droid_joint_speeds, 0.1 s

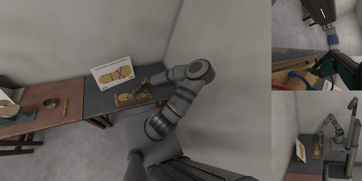R joints 62 51 58 134 6 25 -147, 345 111 61, 37 23 -90, -50 86 1, 0, tips 13 32 105, 14 44 106, 6 36 60. Torso joints 565. Base. Camera 5 142 742, 50 -12 -86, -24 -97 0

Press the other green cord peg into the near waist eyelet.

[-0.03, 0.05, -0.06, -0.03, -0.03, -0.01, -0.02, 1.00, 0.000, 0.000, 0.000, 0.000, 0.000, 0.000, 0.000, 0.000, -0.009, 0.000, 0.000, 0.000, 0.00]
